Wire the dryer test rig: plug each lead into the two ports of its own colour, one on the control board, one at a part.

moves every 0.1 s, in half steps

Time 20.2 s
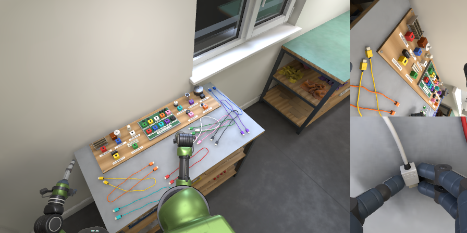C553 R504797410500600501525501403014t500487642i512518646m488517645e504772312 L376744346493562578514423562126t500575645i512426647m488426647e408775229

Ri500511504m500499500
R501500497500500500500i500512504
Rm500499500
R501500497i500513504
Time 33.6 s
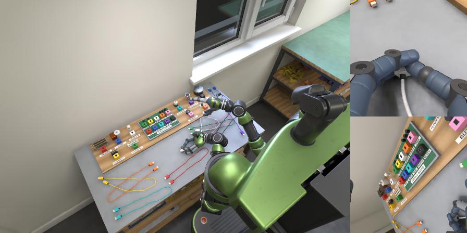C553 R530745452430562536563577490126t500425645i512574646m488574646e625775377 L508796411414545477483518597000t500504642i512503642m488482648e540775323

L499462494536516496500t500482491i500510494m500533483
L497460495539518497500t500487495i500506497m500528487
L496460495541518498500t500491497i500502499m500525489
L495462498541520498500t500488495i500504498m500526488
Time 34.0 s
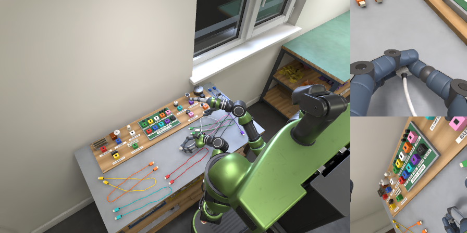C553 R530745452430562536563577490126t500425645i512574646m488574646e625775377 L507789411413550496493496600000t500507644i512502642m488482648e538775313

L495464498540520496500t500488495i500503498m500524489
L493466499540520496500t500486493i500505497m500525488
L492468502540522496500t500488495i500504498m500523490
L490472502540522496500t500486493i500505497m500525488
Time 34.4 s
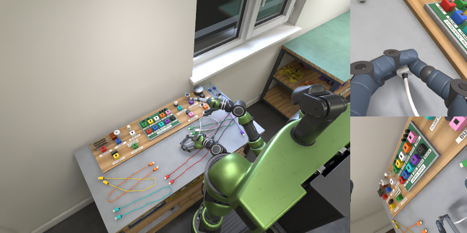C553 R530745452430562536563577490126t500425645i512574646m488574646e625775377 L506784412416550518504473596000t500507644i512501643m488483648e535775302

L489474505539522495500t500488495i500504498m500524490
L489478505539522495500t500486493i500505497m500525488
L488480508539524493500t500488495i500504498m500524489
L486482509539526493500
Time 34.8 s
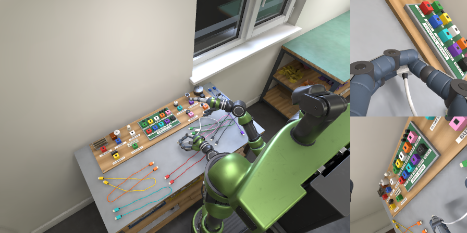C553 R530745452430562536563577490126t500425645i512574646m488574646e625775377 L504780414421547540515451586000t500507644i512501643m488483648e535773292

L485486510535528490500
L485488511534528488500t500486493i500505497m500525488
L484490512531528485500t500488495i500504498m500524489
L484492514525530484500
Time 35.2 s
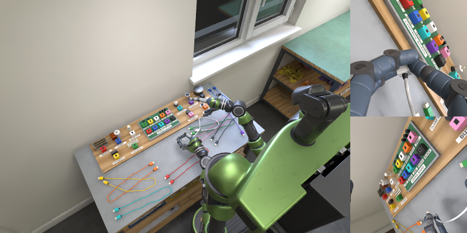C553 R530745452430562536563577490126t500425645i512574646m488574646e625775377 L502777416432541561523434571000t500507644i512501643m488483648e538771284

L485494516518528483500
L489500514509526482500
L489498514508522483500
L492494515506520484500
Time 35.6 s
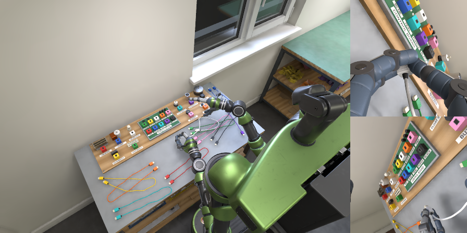C553 R530745452430562536563577490126t500425645i512574646m488574646e625775377 L500777419447542574526426561000t500507644i512501643m488483648e543771283

L491494513504518485500
L491496513499516485500
L490496516495518480500
L488496521490520474500
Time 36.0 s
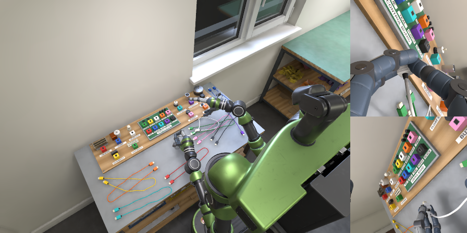C553 R530745452430562536563577490126t500425645i512574646m488574646e625775377 L498777422459546579525423558000t500507644i512501643m488483648e546772287

L487496524484522470500
L485496525480520467500
L486494527477520469500
L488492526474518468500
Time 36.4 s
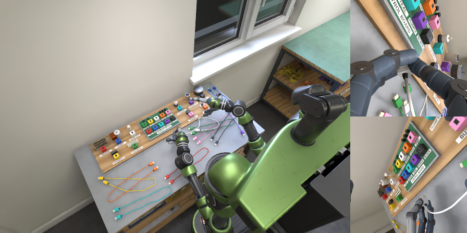C553 R530745452430562536563577490126t500425645i512574646m488574646e625775377 L496776427478559577519425563000t500507644i512501643m488483648e544774298

L489488527472516469500
L490486527470514470500t500487494i500505497m500525488
L491484528468512471500t500488494
L493484528468510471500t500489495i500504497m500524488
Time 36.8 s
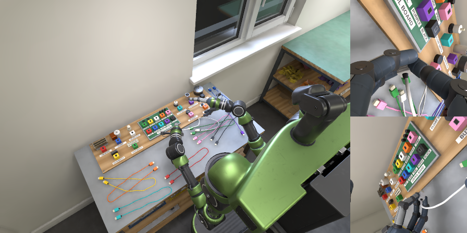C553 R530745452430562536563577490126t500425645i512574646m488574646e625775377 L495775432496574567513434574000t500507644i512501643m488483648e537775312

L496482529468510471500m500525488
L498482528468508471500i500504498m500524489
L498482529467506473500t500488495
L500482529467504473500
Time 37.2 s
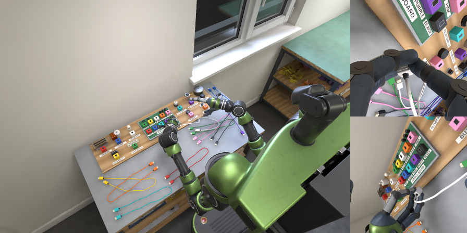C553 R530745452430562536563577490126t500425645i512574646m488574646e625775377 L494773436513584552507447584000t500508644i512501642m488483648e527774327

L502482528467500472500
L503482525467498472500
L503480525467496472500
L504480522467494473500
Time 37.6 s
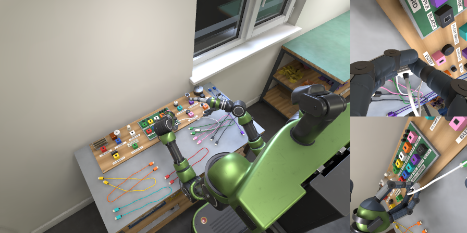C553 R530745452430562536563577490126t500425645i512574646m488574646e625775377 L495770441527590535499464593000t500508644i512502643m488483648e519769341

L503480521469494477500
L504482518473494480500
L502486513482496484500
hold
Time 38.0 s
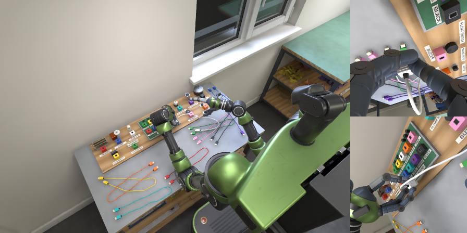C553 R530745452430562536563577490126t500425645i512574646m488574646e625775377 L496767444538590521492480598000t500508644i512502643m488483648e514764350

L500496500496498497500
hold
hold
L502498499
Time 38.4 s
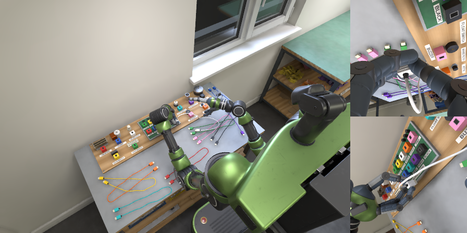C553 R530745452430562536563577490126t500425645i512574646m488574646e625775377 L496767444539590520491482598000t500508644i512502643m488483648e513763351

hold
hold
L486500509
L467502520500502500500
L442504536
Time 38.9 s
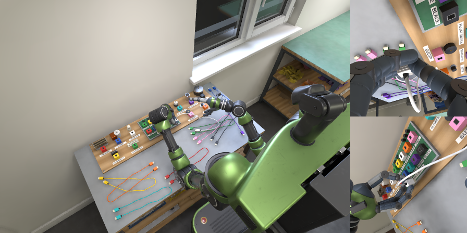C553 R530745452430562536563577490126t500425645i512574646m488574646e625775377 L494767446539590520491482598000t500508644i512502643m488483648e512762352

L424506549499502498500
L410508558
L404510563499498498500
L400514565t500485493i500507496m500527486
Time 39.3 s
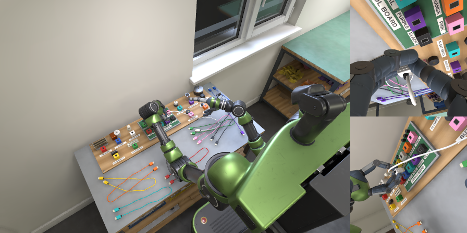C553 R530745452430562536563577490126t500425645i512574646m488574646e625775377 L480769455541589519492483598000t500508644i512502643m488483648e504754361

L401518562498496501500t500481490i500509494m500530484
L413524554498496501500t500478487i500512492m500533481
L428530545497496499500t500474485i500514491m500535480
L454536529t500472482i500516490m500538477
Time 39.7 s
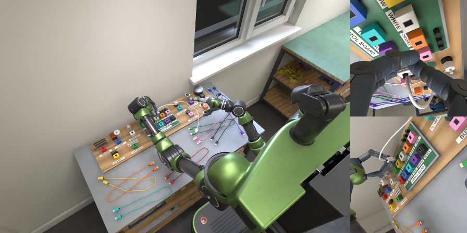C553 R530745452430562536563577490126t500425645i512574646m488574646e625775377 L464773465541589518490485598000t500507644i512504641m488483647e494741369

L475536516499498498500t500471481i500516489m500539476
L491526504
Lt500476486i500512492m500536479
Lt500481490i500508495m500533482
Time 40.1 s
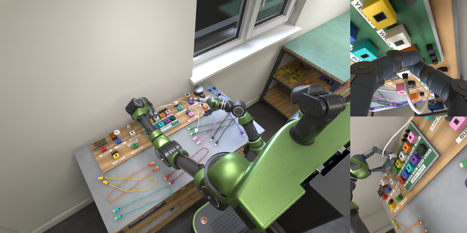C553 R530745452430562536563577490126t500425645i512574646m488574646e625775377 L461778467542589518489486598000t500507643i512505641m488483647e492738371

L502500499t500487495i500504498m500529486
Lt500491497i500501500m500525488
Lt500490496i500501499
hold
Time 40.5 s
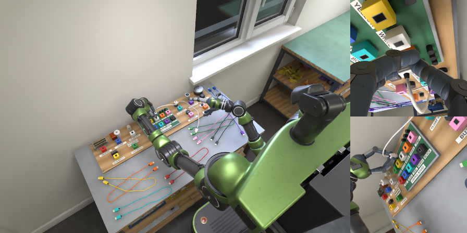C553 R530745452430562536563577490126t500425645i512574646m488574646e625775377 L461778467542589518489486598000t500509645i512503642m488484647e492738371

hold
L502502495501498502500
L500508491503496505500
L501514488505494506500
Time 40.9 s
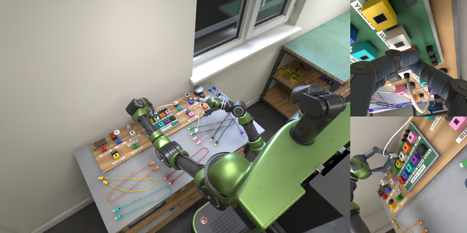C553 R530745452430562536563577490126t500425645i512574646m488574646e625775377 L461779467541589519488485598000t500509645i512503642m488484647e492739370

L502514490505494506500
L503512492
L503510496
L501512497
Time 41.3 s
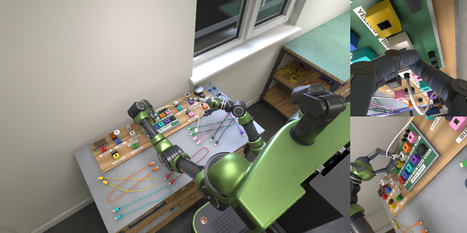C553 R530745452430562536563577490126t500425645i512574646m488574646e625775377 L461781466538590522486482597000t500509645i512503642m488484647e494743368

L502512499
L501510497
L501508497
Lt500485494i500504498m500525488
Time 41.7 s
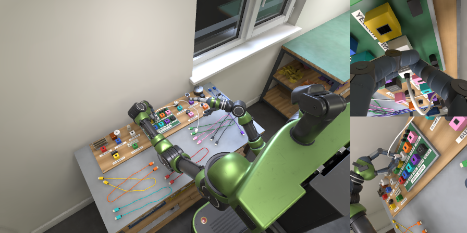C553 R530745452430562536563577490126t500425645i512574646m488574646e625775377 L461783466538590522486482597000t500509645i512503642m488484647e494743368

Lt500481491i500507496m500528486
Lt500478488i500509494m500530483
Lt500474485i500512493m500533481
Lt500472482i500514491m500536479
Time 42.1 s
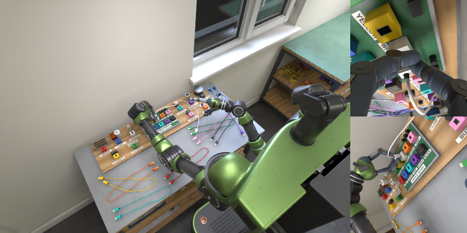C553 R530745452430562536563577490126t500425645i512574646m488574646e625775377 L461783466538590522486482597000t500508645i512504641m488484647e494743368

Lt500469479i500516489m500538476
L502506499t500470480
L502510499499500498500m500539476
L503512501495502503500t500471481i500514490
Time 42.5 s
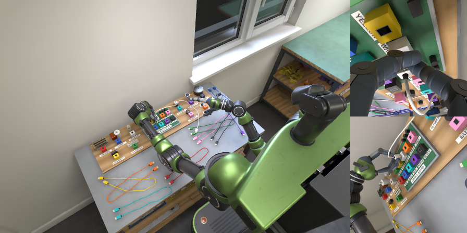C553 R530745452430562536563577490126t500425645i512574646m488574646e625775377 L461783466538590522486482597000t500507644i512506640m488484647e494743368

L505512502488504512500
L508512503483504521500
L509512505482502524500
L508514503486502518500
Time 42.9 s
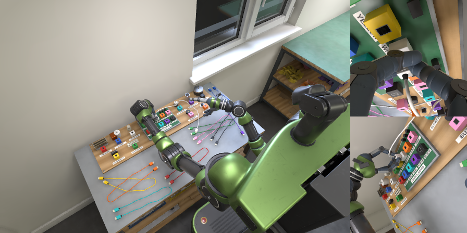C553 R530745452430562536563577490126t500425645i512574646m488574646e625775377 L461784467531594514489488599000t500507644i512506640m488484647e495741371

L504516498494500510500
L500518496501500497500
L497518493511500486500
L494520492514500478500
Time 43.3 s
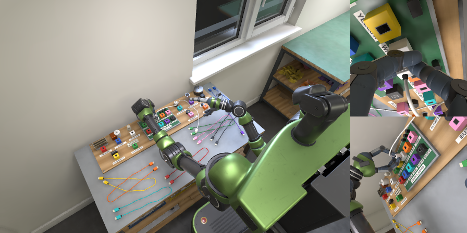C553 R530745452430562536563577490126t500425645i512574646m488574646e625775377 L461784467530594514489489599000t500506643i512506640m488483647e495741371

L494518492514500478500
L495518494508500485500
L500516496505500496500
L504514498495500509500
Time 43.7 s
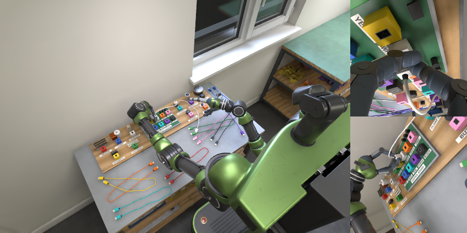C553 R530745452430562536563577490126t500425645i512574646m488574646e625775377 L461784466539590520488484598000t500506643i512506640m488483647e493741369

L507512501487500519500
L511514504482500526500t500472482
L512516506481500529500
L510516502484500523500
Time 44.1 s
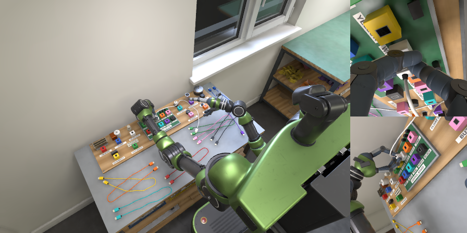C553 R530745452430562536563577490126t500425645i512574646m488574646e625775377 L461785467528595512489490599000t500506643i512506640m488483647e496741371

L504514500494500510500
L501516497501500497500
L497518495507500488500
L497518495507500488500
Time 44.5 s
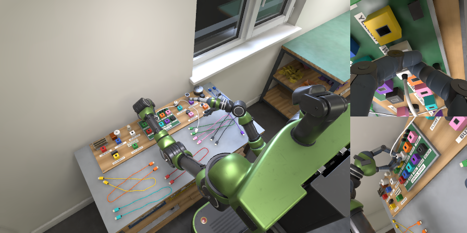C553 R530745451430562536563577490126t500425645i512574646m488574646e625775377 L461785467527596511489491599000t500506643i512506640m488483647e496741372

hold
hold
L501514497t500473483m500540475
L501514497500500500500
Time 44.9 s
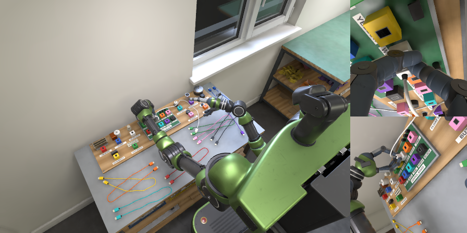C553 R530745452430562536563577490126t500425645i512574646m488574646e625775377 L461785466530594514489489599000t500506643i512506640m488483647e495741371

hold
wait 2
L501510497
L501506497t500479488i500511493m500532483
Lt500492497i500504498m500512496
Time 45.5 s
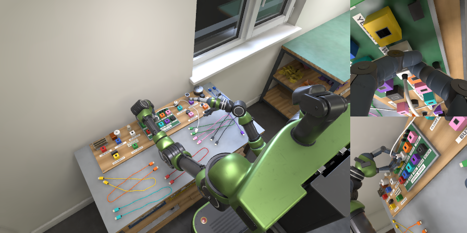C553 R530745452430562536563577490126t500425645i512574646m488574646e625775377 L461785466531594514489489599000t500506643i512506640m488483647e495741371

L501506497t500501500i500499500m500499500
Lt500502500i500498500m500498500
Lt500503500i500497500m500498500
Lt500503500i500496500m500497500
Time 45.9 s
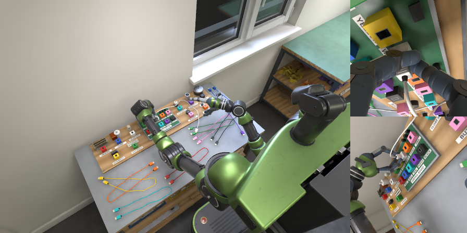C553 R530745452430562536563577490126t500425645i512574646m488574646e625775377 L461786466531594514489489599000t500509644i512504640m488481647e495741371

Lt500509501i500483504m500492500
Lt500510501i500480505m500491500
Lt500509501i500482505m500491500
L501500497t500505501i500484505m500498500
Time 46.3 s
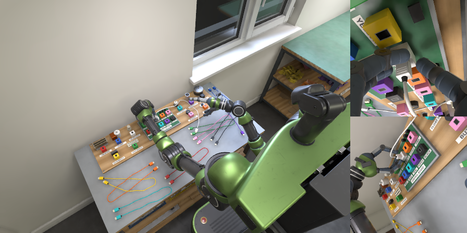C553 R530745452430562536563577490126t500425645i512574646m488574646e625775377 L461786466530594514489489599019t500518645i512491643m488473646e496741371

Li500485505m500504500
Li500485505m500507501
Li500486504m500506500
L501500497i500493502m500504500
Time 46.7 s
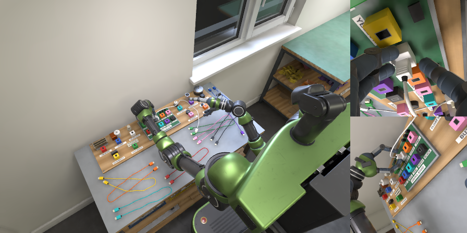C553 R530745452430562536563577490126t500425645i512574646m488574646e625775377 L461786467530594514489489599024t500521645i512480647m488478647e496741371

L499498494i500494501
hold
Li500495501
L499496494
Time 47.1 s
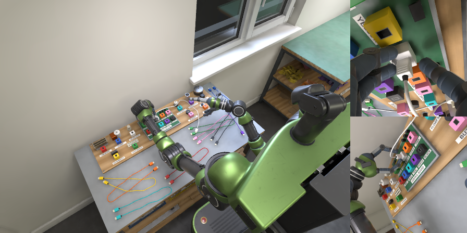C553 R530745452430562536563577490126t500425645i512574646m488574646e625775377 L461786466530594514489489599024t500521645i512479647m488479647e496742370

L499494494
L499494494
L500494496
Li500497501
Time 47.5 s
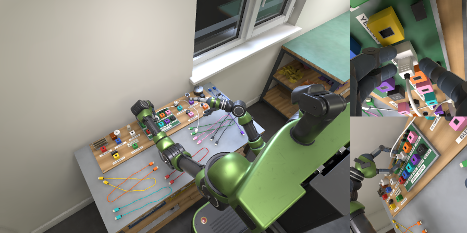C553 R530745452430562536563577490126t500425645i512574646m488574646e625775377 L461785466530594513489489599025t500521645i512478647m488480647e496742370

hold
L501498497i500498501
hold
Li500499501
L501498497i500499500
L501494497
L498488496i500499500
L496476495
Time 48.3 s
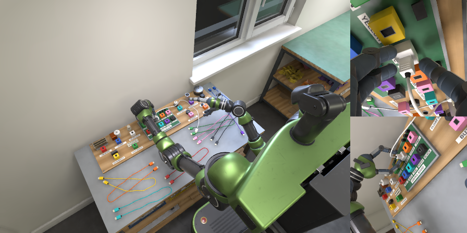C553 R530745452430562536563577490126t500425645i512574646m488574646e625775377 L461784465530594513489489599025t500521645i512478647m488480647e496742370

L493460494i500501500
L495456494504500503500i500502499
L496460495509500509500
L498468492517502516500
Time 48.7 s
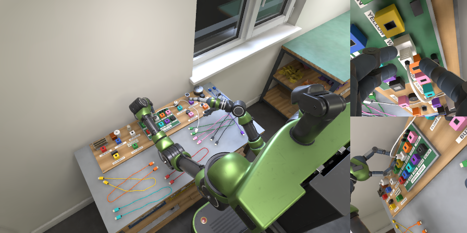C553 R530745452430562536563577490126t500425645i512574646m488574646e625775377 L460778465529595515489487599024t500521645i512479647m488480647e495742369

L498468487525502524500
L498466481529500528500
L497466475532498529500
L497468470534498530500
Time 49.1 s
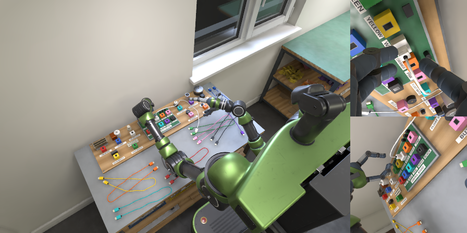C553 R530745452430562536563577490126t500425645i512574646m488574646e625775377 L459773463514594530493471595024t500521645i512480646m488480647e500751362

L495474467534496530500
L493478466532496531500
L492484464532494531500
L489488463532494531500
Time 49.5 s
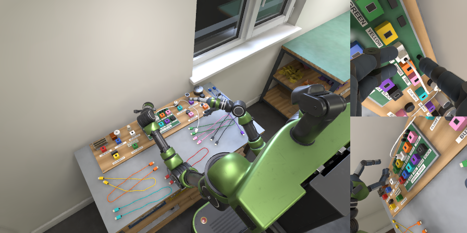C553 R530745452430562536563577490126t500425645i512574646m488574646e625775377 L457769458497588548498452588024t500521645i512480646m488480647e507761351

L487494459533492533500
L486494460531490534500
L487498459531488534500
L488500461531486532500
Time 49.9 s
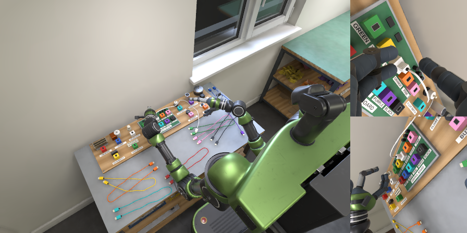C553 R530745452430562536563577490126t500425645i512574646m488574646e625775377 L454767452478575563504436577024t500521645i512480646m488480647e515768340

L490502460529486533500
L490502460527482534500
L492504460526480532500
L495504461523476531500
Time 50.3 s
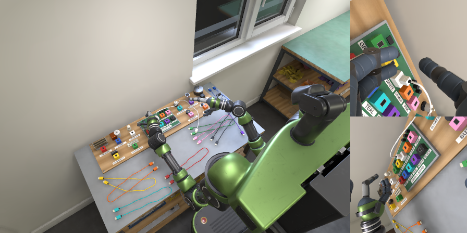C553 R530745452430562536563577490126t500425645i512574646m488574646e625775377 L452768445459558571510426566024t500521645i512480646m488480647e524773329

L496504460522474532500
L496506460518470529500
L499506461515466528500
L501510460508462523500
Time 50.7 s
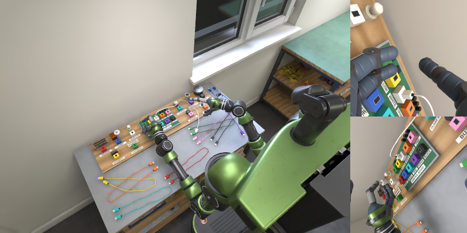C553 R530745452430562536563577490126t500425645i512574646m488574646e625775377 L450768439439540568513421559024t500521645i512480646m488480647e531775321

L503512459502460519500
L504508461497458517500
L505504464493458512500
L507506468486460509500
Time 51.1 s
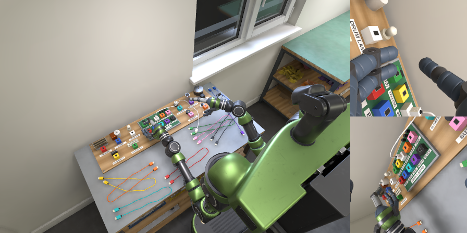C553 R530745452430562536563577490126t500425645i512574646m488574646e625775377 L450769432421533551507422562024t500521645i512480646m488480647e534775317

L510508469481462502500
L510506469478462500500
L510504471476464496500
L511504473473466495500
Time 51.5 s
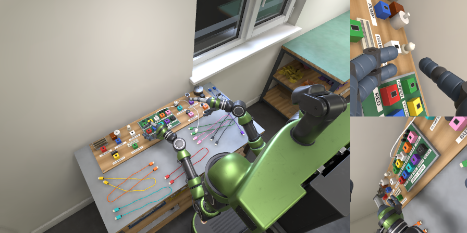C553 R530745452430562536563577490126t500425645i512574646m488574646e625775377 L451771426412537528493429570024t500521645i512480646m488480647e534775319

L513504472472468493500
L514504473471470490500
L514502473470470488500
L512500474470472488500
